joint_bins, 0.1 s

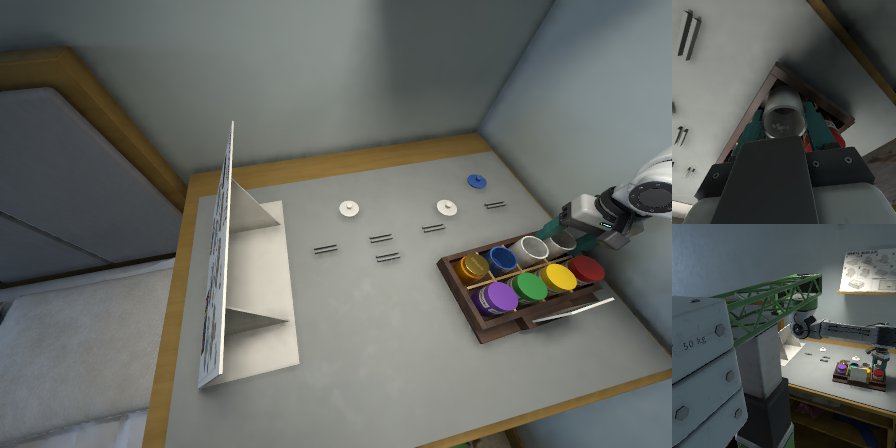R joints 97 92 -113 115 82 -68 60, 638 -367 78, 0 1 -100, -66 -75 -1, 55. Torso joints 430. Base. Head -12 58. Camera 510 181 536, 52 -11 -85, -21 -98 0

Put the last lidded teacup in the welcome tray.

128 128 128 128 128 128 128 190 128 128 128 128 128 128
